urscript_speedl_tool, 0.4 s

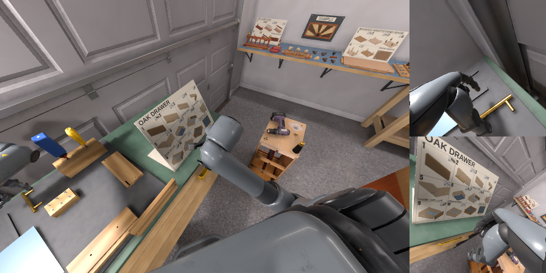R 28 442 335, 4 100 2, -15 -1 99, 36, tips 17 20 123, 26 73 125, 6 73 124, -15 73 121. L -739 551 169, 1 100 1, 53 -1 85, 48, tips 17 -2 124, 27 -88 124, 6 -44 75, -13 -40 67. Base. Camera 633, 0 75 66, 100 0 0

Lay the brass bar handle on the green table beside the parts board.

speedl(in_tool([0.000, 0.000, 0.000, 0.00, 0.00, 0.00]), a=5) # right
rq_move(158) # right
set_thumb([0.000, 0.000, 0.000]) # right
set_index([0.000, 0.000, 0.000]) # right
set_middle([0.000, 0.000, 0.000]) # right
set_ring([0.000, 0.000, 0.000]) # right
speedl(in_tool([0.002, -0.002, 0.080, 0.00, 0.00, 0.02]), a=5) # left
rq_move(197) # left
set_thumb([0.002, -0.038, -0.034]) # left
set_index([-0.003, 0.039, -0.025]) # left
set_middle([0.000, 0.000, 0.000]) # left
set_ring([0.000, 0.000, 0.000]) # left
set_base([0.000, 0.000, 0.000])
